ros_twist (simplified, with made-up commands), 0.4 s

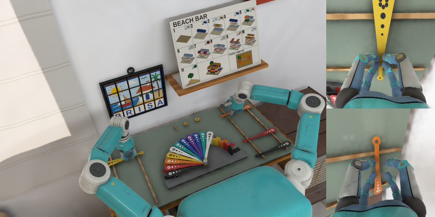R 604 -310 48, 43 0 -90, 64 -70 31, 32, tips 0 -23 124, 23 0 123, 0 23 123, -23 0 123. L 554 292 39, 0 0 -100, 71 70 0, 13, tips 0 14 122, 12 0 122, 0 -12 122, -13 0 122. Base. Camera -361 352 1061, 73 -21 -64, -36 -93 -11

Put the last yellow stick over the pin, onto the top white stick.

right_twist: {linear: {x: 0.000, y: 0.000, z: 0.000}, angular: {x: 0.00, y: 0.00, z: 0.00}}
right_gripper: {position: 0.032}
right_thumb: {thumb_x: 0.000, thumb_y: 0.000, thumb_z: 0.000}
right_index: {index_x: 0.000, index_y: 0.000, index_z: 0.000}
right_middle: {middle_x: 0.000, middle_y: 0.000, middle_z: 0.000}
right_ring: {ring_x: 0.000, ring_y: 0.000, ring_z: 0.000}
left_twist: {linear: {x: -0.048, y: -0.128, z: 0.066}, angular: {x: -0.01, y: 0.00, z: -0.84}}
left_gripper: {position: 0.000}
left_thumb: {thumb_x: 0.000, thumb_y: -0.003, thumb_z: -0.002}
left_index: {index_x: -0.003, index_y: 0.000, index_z: 0.000}
left_middle: {middle_x: 0.000, middle_y: 0.003, middle_z: 0.000}
left_ring: {ring_x: 0.003, ring_y: 0.000, ring_z: -0.002}
cmd_vel: {linear: {x: 0.000, y: 0.000}, angular: {z: 0.000}}
